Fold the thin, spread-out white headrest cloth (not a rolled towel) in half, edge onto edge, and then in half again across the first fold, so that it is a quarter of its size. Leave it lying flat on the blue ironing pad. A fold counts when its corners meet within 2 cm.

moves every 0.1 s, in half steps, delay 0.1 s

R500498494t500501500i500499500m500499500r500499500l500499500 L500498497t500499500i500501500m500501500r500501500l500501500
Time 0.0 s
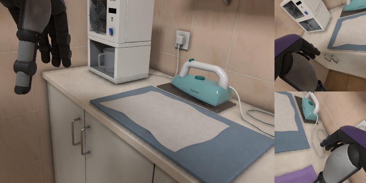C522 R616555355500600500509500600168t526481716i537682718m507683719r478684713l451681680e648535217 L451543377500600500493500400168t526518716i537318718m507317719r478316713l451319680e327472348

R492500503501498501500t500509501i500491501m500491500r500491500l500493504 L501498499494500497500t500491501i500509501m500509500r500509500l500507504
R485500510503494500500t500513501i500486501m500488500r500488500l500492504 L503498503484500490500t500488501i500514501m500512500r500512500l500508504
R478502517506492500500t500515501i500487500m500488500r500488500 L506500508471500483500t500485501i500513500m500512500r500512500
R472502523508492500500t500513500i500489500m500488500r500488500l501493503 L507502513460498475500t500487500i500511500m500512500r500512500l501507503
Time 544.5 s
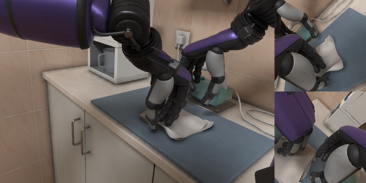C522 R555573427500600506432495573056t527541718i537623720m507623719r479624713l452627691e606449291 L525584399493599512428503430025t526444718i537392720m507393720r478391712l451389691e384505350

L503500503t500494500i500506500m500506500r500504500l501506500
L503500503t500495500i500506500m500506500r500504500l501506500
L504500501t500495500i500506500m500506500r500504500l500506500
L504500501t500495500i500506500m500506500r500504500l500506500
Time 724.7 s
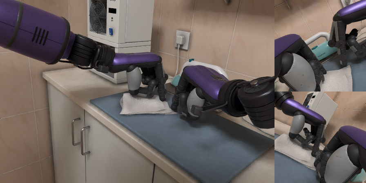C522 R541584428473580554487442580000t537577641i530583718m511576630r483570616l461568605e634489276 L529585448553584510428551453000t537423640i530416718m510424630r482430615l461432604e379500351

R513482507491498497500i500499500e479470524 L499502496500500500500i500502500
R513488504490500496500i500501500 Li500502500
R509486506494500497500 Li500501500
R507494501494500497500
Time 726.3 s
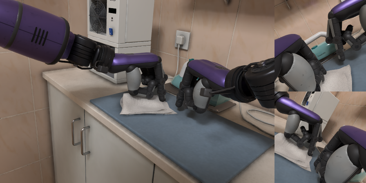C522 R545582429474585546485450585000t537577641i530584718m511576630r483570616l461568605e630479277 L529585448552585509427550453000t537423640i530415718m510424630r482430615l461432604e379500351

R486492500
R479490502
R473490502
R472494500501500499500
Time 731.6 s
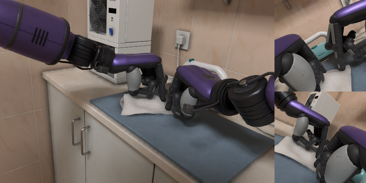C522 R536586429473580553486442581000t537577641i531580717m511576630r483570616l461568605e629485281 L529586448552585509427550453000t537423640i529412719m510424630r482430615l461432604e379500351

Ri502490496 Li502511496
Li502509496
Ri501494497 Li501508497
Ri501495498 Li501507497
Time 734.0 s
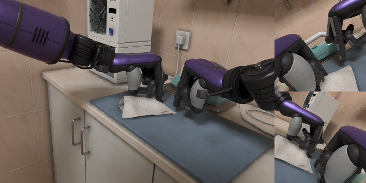C522 R543581428474584547484448584000t537576641i531581717m511576630r483570616l461568605e630478277 L529585448552585509427550453000t537423640i532428713m510424630r482430615l461432604e379500351

Ri500503501 Li500501499
R503498497499502499500 Li499500500
Li499499500
R499496499i499502501
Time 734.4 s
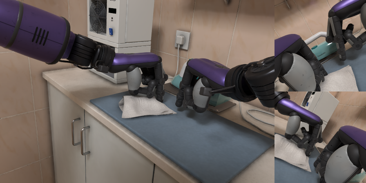C522 R544581428474585546485449585000t537577641i531582717m511576630r483570616l461568605e630476277 L529585448552585509427550453000t537423640i532428713m510424630r482430615l461432604e379500351

Li499499500
R496498499
R489496497
R482496496
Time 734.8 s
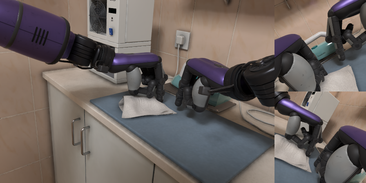C522 R544581428474585546485450585000t537577641i530584718m511576630r483570616l461568605e629475277 L529585448552585509427550453000t537423640i532427713m510424630r482430615l461432604e379500351

R476496496501498499500
R474498495
R476500493503500500500
R476502493509502503500e491534533 Li500501500
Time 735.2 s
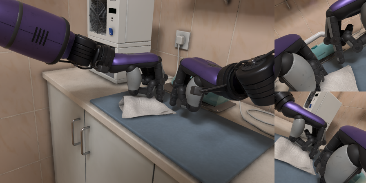C522 R539581428475585546484449585000t537577641i530584718m511576630r483570616l461568605e627474280 L529585448552585509427550453000t537423640i532427713m510424630r482430615l461432604e379500351

R476508493513502504500
R480510495511500503500
R487514496506500503500
R493510499 Li499499500
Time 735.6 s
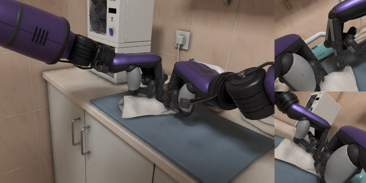C522 R534582427475581553485443581000t537577641i530584718m511576630r483570616l461568605e628479282 L529585448552585509427550453000t537423640i532428713m510424630r482430615l461432604e379500351

R499512499
Li499499500
R500500497
hold
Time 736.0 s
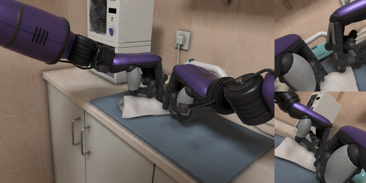C522 R533585428474581553486443581000t537577641i530584718m511576630r483570616l461568605e628482282 L529585448552585509427550453000t537423640i532427713m510424630r482430615l461432604e379500351

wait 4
Li500501500
hold
hold
hold
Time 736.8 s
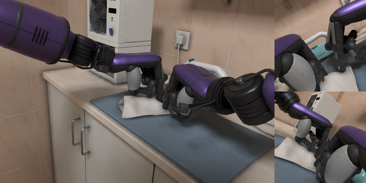C522 R533585427473581553486443581000t537577641i530584718m511576630r483570616l461568605e628483282 L529585448552585509427550453000t537423640i532428713m510424630r482430615l461432604e379500351

R500500500
Li499499500
R500500497
R500500497
hold
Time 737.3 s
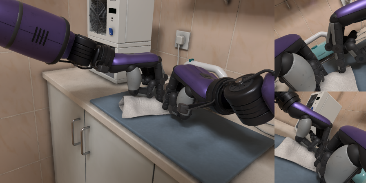C522 R533585428473581553486443581000t537577641i530584718m511576630r483570616l461568605e628483282 L529585448552585509427550453000t537423640i532427713m510424630r482430615l461432604e379500351

R500500500
R500502497
hold
hold
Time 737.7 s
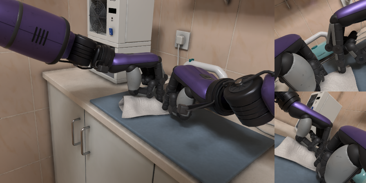C522 R533585428473581553486443581000t537577641i530584718m511576630r483570616l461568605e628483282 L529585448552585509427550453000t537423640i532427713m510424630r482430615l461432604e379500351

Li499500500
Li500501500
hold
R501498499
R504500501i500499499 L500504497
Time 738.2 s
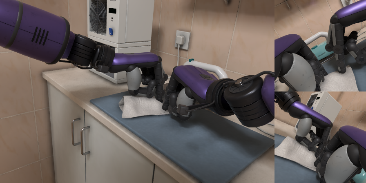C522 R533585427473581553486443581000t537577641i530585718m511576630r483570616l461568605e628483282 L529585448552585509427550453000t537423640i532428713m510424630r482430615l461432604e379500351

R507500504 Li499500500
R509500503i500498499 L501504499i499499500
R510500501i500497499 L501502499i499498500
R508500500i501496499 L501502499i499498501
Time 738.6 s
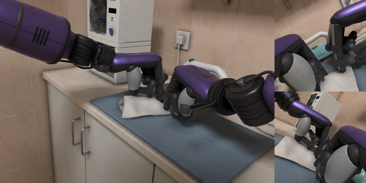C522 R535586428473581553486443581000t537577641i530583717m511576630r483570616l461568605e629484282 L529585448552585509427550453000t537423640i532428713m510424630r482430615l461432604e380500351

R506502500i502491497
R503502500i502490497
Ri501492497
Ri500495498 Li499499500
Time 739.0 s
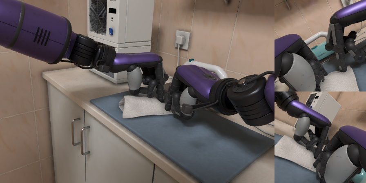C522 R536585429473581553486442581000t537577641i532578716m511576630r483570616l461568605e629485282 L529585448552585509427550453000t537423640i532426714m510424630r482430615l461432604e381500351

Ri500495498
Ri500497498 Li499498500
Ri501496498
R501502496500500500500i500498499
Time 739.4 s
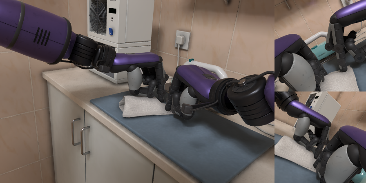C522 R536585429473581553486442581000t537577641i531578715m511576630r483570616l461568605e629485282 L529585448552585509427550453000t537423640i532425714m510424630r482430615l461432604e381500351

Ri501495498 Li499500500
R501502496 L500502497i500502500
R503502500 L500502500i500503499
R506504500i501495498 L500502500i499498501
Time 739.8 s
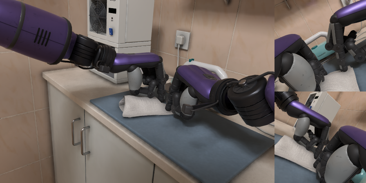C522 R536585429473580553486442580000t537577641i531577715m511576630r483570616l461568605e629485281 L530585448552585509427550453000t537423640i532426714m510424630r482430615l461432604e381501351

R507504501i501495498 L501504499i499495502
R510502501i501495498 L503502500i498494502
R510504501i500496498 L501502501i499496501
R510502501 L500500500i499496502
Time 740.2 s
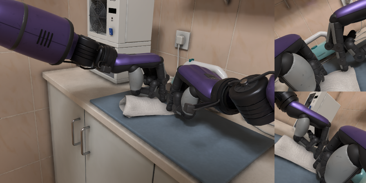C522 R537585430473580553486442581000t537577641i532574714m511576630r483570616l461568605e630485281 L531586449552585509427550453000t537423640i531421716m510424630r482430615l461432604e383501350

R509502503i500498499 L501500499i499496502
R507502501i500501500 L501500499
L500502497
hold
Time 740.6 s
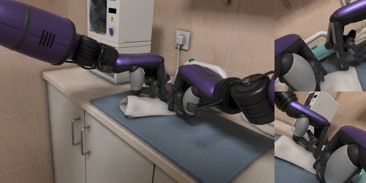C522 R538585431473581553486443581000t537577641i532573713m511576630r483570616l461568605e630486281 L531586450552585509427550453000t537423640i530418717m510424630r482430615l461432604e385502350

R501502499
Ri500499500
hold
Ri500498500
R500498497i500499499 L497498497
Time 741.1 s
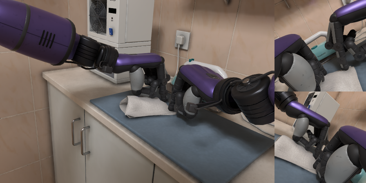C522 R538585431473581553486442581000t537577641i532573713m511576630r483570616l461568605e630486281 L531586450552585509427550453000t537423640i530418717m510424630r482430615l461432604e384502350

R500492494 L497492497
R504486493i499500500 L499484499e530528492
R510478490499500499500 L500478500e531528491
R517478491496500499500i498507503 L499480499e532528492
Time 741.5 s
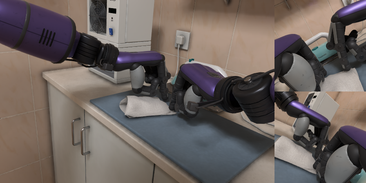C522 R539584430473581553486443581000t537577641i532573714m511576630r483570616l461568605e630485280 L532583450552585509427550453000t537423640i530418717m510424630r482430615l461432604e384501350

R521482495494498497500i498509504 L497484500e531534494
R523488500493498499500i498509503 L496490501e528538494
R523494500491500497500i499504502 L496496501e528542494
R518494498494500497500 L499496499e528544494
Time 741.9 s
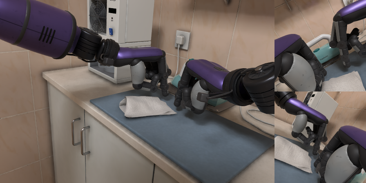C522 R544581429474583549485446583000t537577641i530583717m511576630r483570616l461568605e631480277 L532581451552585509427550453000t537423640i530418717m510424630r482430615l461432604e385500350

R514494497494500497500 L497496497e530544495
R510496498 Le524540493
hold
Ri500501500
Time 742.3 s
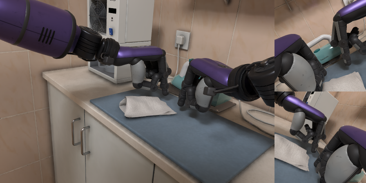C522 R546581429474585546484449585000t537577641i530583718m511576630r483570616l461568605e630477276 L532580451552585509427550453000t537423640i530418717m510424630r482430615l461432604e384501350

hold
L497498494
Ri500499500
Ri500498500 L494496497
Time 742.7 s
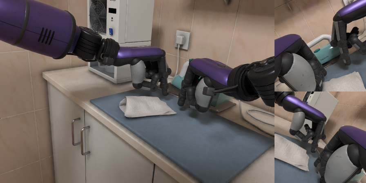C522 R547581429475585546484449585000t537577641i530584718m511576630r483570616l461568605e630476276 L532580451552585509427550453000t537423640i530418717m510424630r482430615l461432604e384501350

Ri500499500 L486480495
L472464492
L450456488
Ri500501500 L435460481
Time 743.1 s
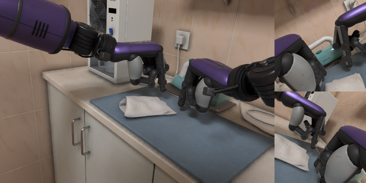C522 R547581429475585546484449585000t537577641i530583718m511576630r483570616l461568605e630476276 L528575451552584511428551453000t537423640i530418717m510424630r482430615l461432604e380497351

L427472474
Re490514524 L426482467e445480505
L427494463e451482502
Ri500499500 L430500460e456482499
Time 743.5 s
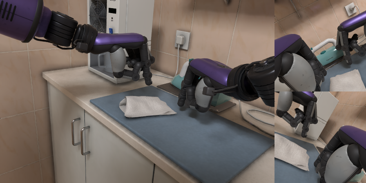C522 R546581429475585546484450585000t537577641i530584718m511576630r483570616l461568605e630476276 L513568445553584512428552453000t537423640i530418717m510424630r482430615l461432604e359487353

L434508461e465488499
Ri500500501 L444508466e475490498
Ri500501500 L456516468
Ri500502501 L471514475
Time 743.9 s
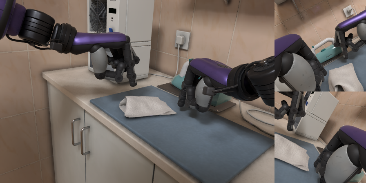C522 R546581429475585546484449585000t537576641i531580717m511576630r483570616l461568605e630476276 L500568437553584512429552453000t537423640i530418717m510424630r482430615l461432604e341483352

Ri499503501 L486512486
Ri499503501 L497506492496504501500
hold
L500502497
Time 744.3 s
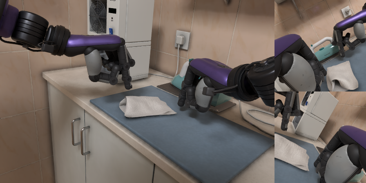C522 R547581429475585546484449585000t537577641i530584718m511576630r483570616l461568605e630476276 L497570435553584510428551453000t537423640i530418717m510424630r482430615l461432604e337483352

R500496497
hold
hold
L500500497
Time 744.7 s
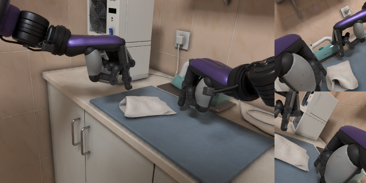C522 R547581429475585546484449585000t537577641i530584718m511576630r483570616l461568605e630476276 L497570435553585509427550453000t537423640i530418717m510424630r482430615l461432604e338482352

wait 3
L499500496
R493496496 L500500494
R486496495 L501502493
R477498492500500500500 L503504491
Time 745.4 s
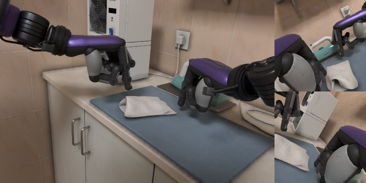C522 R546581429475585546484449585000t537577641i530584718m511576630r483570616l461568605e630476276 L497570435552585509427550453000t537423640i530418717m510424630r482430615l461432604e338482352

R472498489 L504506490
R470502488504500501500 L505506489
R470504488511500503500 L505506489
R479510488513502504500 L505508489
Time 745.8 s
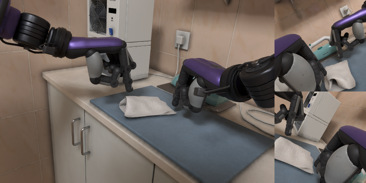C522 R540581427474584547485448584000t537577641i530584718m511576630r483570616l461568605e629476278 L498572433552585509427550453000t537423640i530418717m510424630r482430615l461432604e338484352

R484512490510502504500 L507510487
R490512496 L504510490
R497512497 L504508493
R499504499
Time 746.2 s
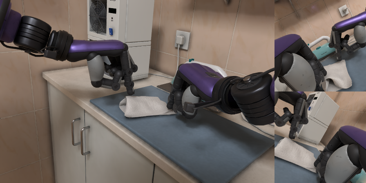C522 R537584426474581553487443581000t537577641i530584718m511576630r483570616l461568605e631484279 L499574431552585509427550453000t537423640i530418717m510424630r482430615l461432604e338486353

hold
hold
R500496497
hold
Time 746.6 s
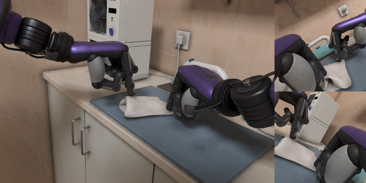C522 R537585426473580553487442581000t537577641i530584718m511576630r483570616l461568605e631485279 L500574431552585509427550453000t537423640i530418717m510424630r482430615l461432604e338487353

hold
R500498497
R500500497
hold
R500502497
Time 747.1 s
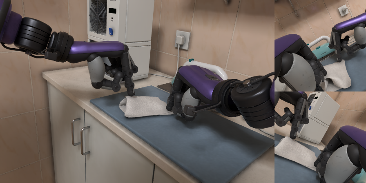C522 R537585426473581553487443581000t537577641i530584718m511576630r483570616l461568605e631485279 L500574431552585509427550453000t537423640i530418717m510424630r482430615l461432604e338487353

hold
R500500497
hold
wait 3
L500504497
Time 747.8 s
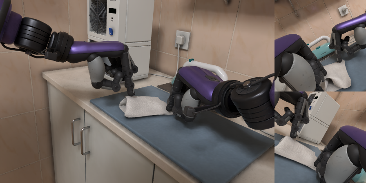C522 R537586426473580553487442581000t537577641i530584718m511576630r483570616l461568605e631486279 L500574431552585509427550453000t537423640i530418717m510424630r482430615l461432604e338487353

L499508499
L497512500
Ri500499500 L496514501
L492512503
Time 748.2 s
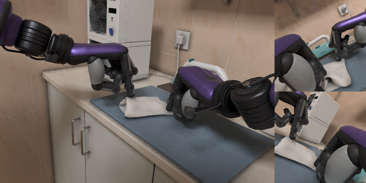C522 R537586426473580553487442581000t537577641i530584718m511576630r483570616l461568605e631486279 L499576432552585509427550453000t537423640i530418717m510424630r482430615l461432604e338488353

L489510506
L486506506
L487504504
Ri500498499 L489502506e530498504
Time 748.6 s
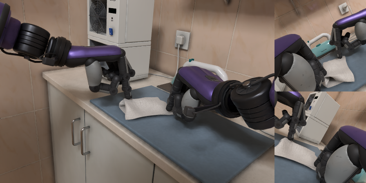C522 R537586426473580553487442581000t537577641i530585718m511576630r483570616l461568605e631486279 L497578433553585509427550453000t537423640i530418717m510424630r482430615l461432604e337490353

L490502507e531496502
L493500507i500497501e528504502
Ri500497499 L493506502i500498501e528504505
R500498500i501496499 Le527508504
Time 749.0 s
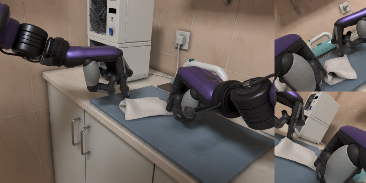C522 R537586426473580553487442581000t537577641i530584718m511576630r483570616l461568605e631486279 L495579435553585509427550453000t537423640i531418717m510424630r482430615l461432604e337489353

hold
Ri500499499
R500500497
L497500497
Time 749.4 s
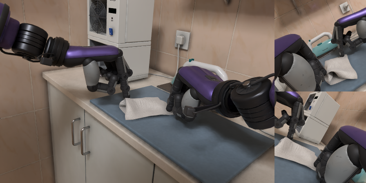C522 R537586426473580553487442581000t537577641i530583717m511576630r483570616l461568605e631486279 L495579436552585509427550453000t537423640i530416718m510424630r482430615l461432604e337489353

Ri501495498 L494492500
Ri501496499 L492484503
Ri501495499 L489474497499500501500
Ri502490497 L489470489
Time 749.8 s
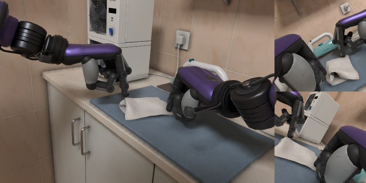C522 R537586426473580553487442581000t537577641i531582717m511576630r483570616l461568605e631486279 L494577436553585509427550453000t537423640i530416718m510424630r482430615l461432604e337487353

Ri501493497 L491472478
L491482469
L495492468
Ri500496498 L501498467
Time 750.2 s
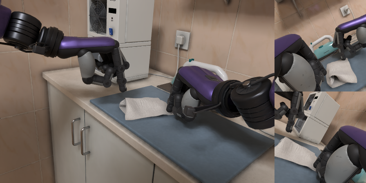C522 R537585426473580553487442581000t537577641i531578716m511576630r483570616l461568605e631486279 L492571432552585510427550453000t537423640i530416718m510424630r482430615l461432604e333482351

Ri500497499 L505502472
Ri500497498 L504502479
Ri501496498
Ri501492497
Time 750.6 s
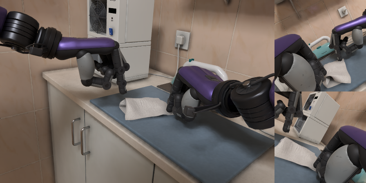C522 R537585426473580553487442581000t537577641i531578715m511576630r483570616l461568605e631486279 L492571427552585509427550453000t537423640i530416718m510424630r482430615l461432604e329483351

Ri502490497
Ri502490496
Ri501495498 L501498496
Ri500495498
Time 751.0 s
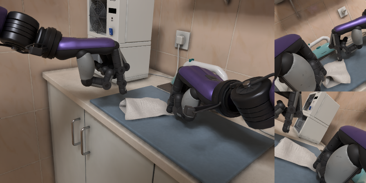C522 R537585426473580553487442581000t537576641i532574714m511576630r483570616l461568605e631486279 L492571427552585509427549453000t537423640i530416718m510424630r482430615l461432604e330483351

Ri500499499
Ri500497498
Ri501495497
Rt500503499
Ri500497498
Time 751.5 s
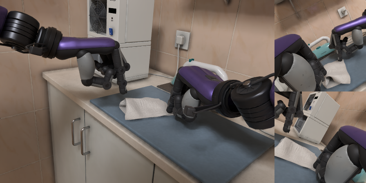C522 R537585426473580553487443581000t537574641i532575715m511576630r483570616l461568605e631486279 L493571427552585509427549453000t537423640i530416718m510424630r482430615l461432604e330482351

Ri500498499 L490498493500498503500
Ri500499499 L474492483499498507500
Ri499500500 L454486472497498514500
Ri499501500 L437484464496498518500
